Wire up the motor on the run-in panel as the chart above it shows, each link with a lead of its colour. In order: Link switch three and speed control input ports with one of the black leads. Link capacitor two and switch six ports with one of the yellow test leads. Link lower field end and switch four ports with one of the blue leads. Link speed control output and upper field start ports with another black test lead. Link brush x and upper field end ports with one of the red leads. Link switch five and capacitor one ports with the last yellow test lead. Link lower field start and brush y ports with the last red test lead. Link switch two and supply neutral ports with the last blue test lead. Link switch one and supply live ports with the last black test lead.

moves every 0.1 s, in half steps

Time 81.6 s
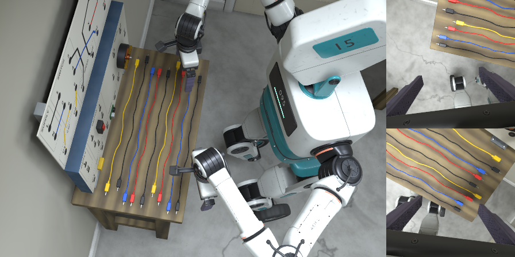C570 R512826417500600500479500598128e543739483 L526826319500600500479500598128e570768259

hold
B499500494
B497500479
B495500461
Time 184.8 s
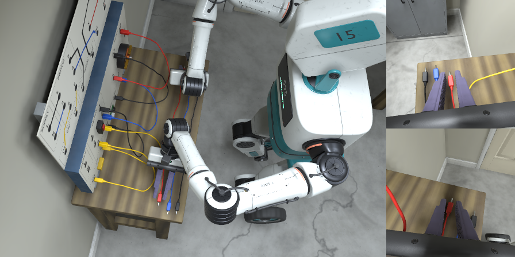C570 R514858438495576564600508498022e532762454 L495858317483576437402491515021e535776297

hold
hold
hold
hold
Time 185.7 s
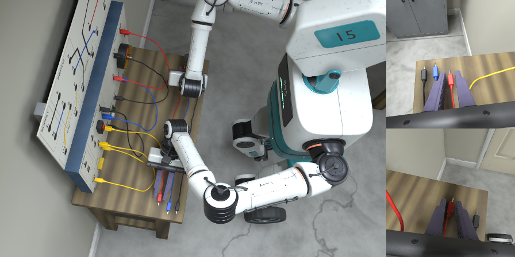C570 R514861438495576565600509497022e532765453 L495861317483576437402491515021e534778298

R500520500 L500520500
R500512500 L500514500
R500506500 L500508500
hold
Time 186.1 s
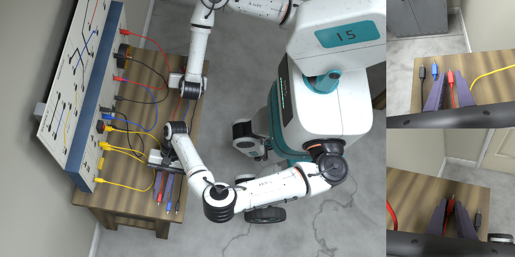C570 R514864438495576565600509497022e531767452 L495865317483576437402491515021e534780298

hold
R500500500498500499478 L500498500500502500479
hold
hold
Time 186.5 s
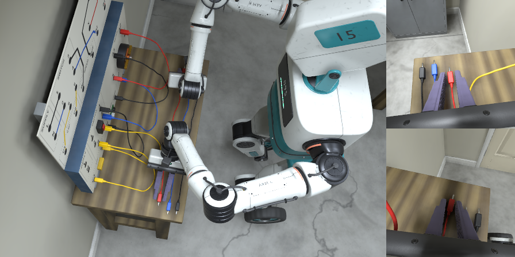C570 R514864438495577564600509497022e531767453 L495865317483576437402491516021e534780298

hold
hold
hold
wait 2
R500494500 L500496500
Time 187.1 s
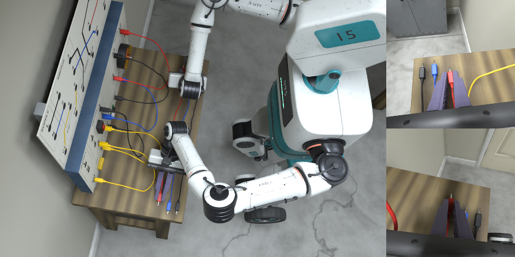C570 R514864438495577564600509497012e531767453 L495864317483576437402491516012e534780298

R500486500 L500488500
R503476499500498500500 L502474501502500501500
R504468500 L506462506502502501500
R507462500500496500500 L517448515503510502500
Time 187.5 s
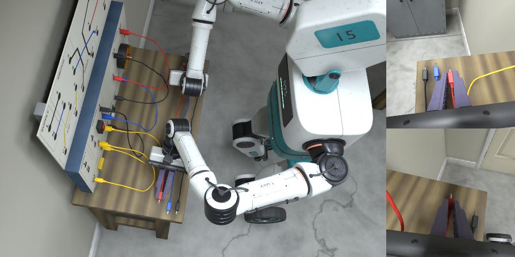C570 R515858438494577564600509499012e532763454 L496858318481577439402490518012e535776296

R512460500499490502500 L529438526505518503500
R511454509499484502500 L538436543509522505500
R508446518498480503500e525448533 L542440559510526506500
R501438531498474503500 L541448572510528506500e505452512
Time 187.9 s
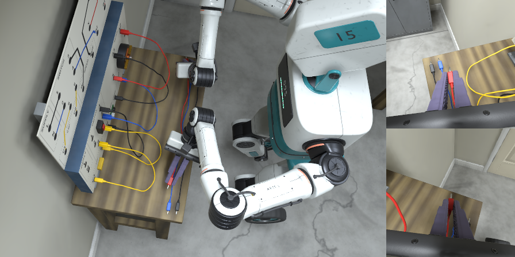C570 R517847441483577561599511512012e536754459 L504844329466579449408484535012e537767292

R495432541495468504500 L538458582510528506500e500448532
R490430545495466504500 L537464591510528506500e496458542
R489428547497464505500 L536466593510528506500
R489428547497464505500 L537466591510530506500
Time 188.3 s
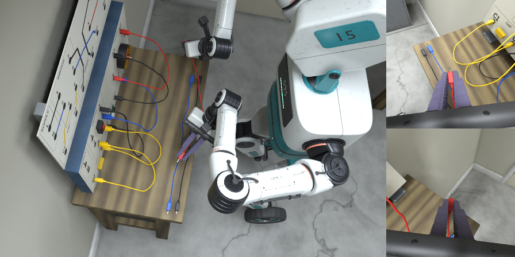C570 R515833449467579552592515535012e549743478 L512837346454581462417477551012e537758301

R488432541497466505500e585494600 L536466590510530506500
R487440534497470505500e575520590 L529474593510530506500
R485452530498474503500e567528576 L519484599512530507500
R480470518498478503500e549526551 L506494601512532507500
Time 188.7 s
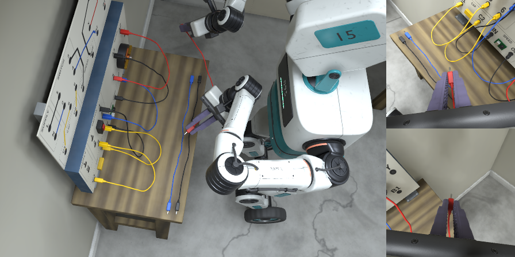C570 R511819458452579539579520557012e567745498 L518831370442580484435467568012e536755311

R478482506498482503500e528524532 L499504601512532507500
R477488500499484502500e516524523 L496508602514534508500
R478492499499484502500e516524521 L495510604514534508500
R478492499498484503500 L494510605514534508500
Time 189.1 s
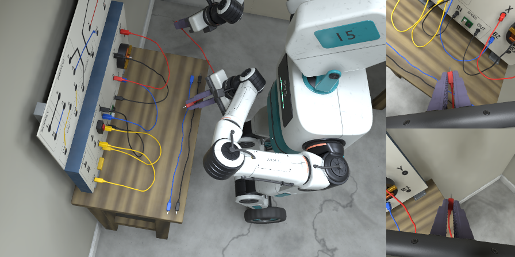C570 R506817458446578531571522567012e572750504 L518833393436577506456457578012e534757321

R478490499498484503500 L494510605514534508500
R476490498498484503500 L494510603514534508500
R478490499498484503500 L494510603514534508500
R478490499496484502500 L493508604514534508500
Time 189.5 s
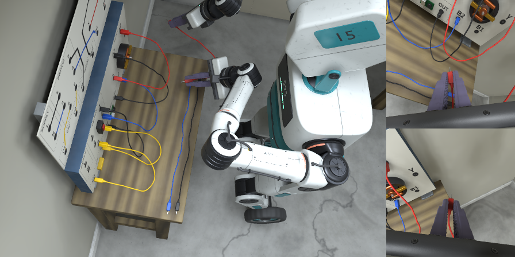C570 R502815458441577524563525574012e576754508 L516834413436572527476448582012e533762329

R478490499496484502500 L495510604514534508500
R478492499498484503500 L494510603514534508500
R476492498498484503500 L491510599512534507500
R474496497499484502500 L480508583510530506500e497534512
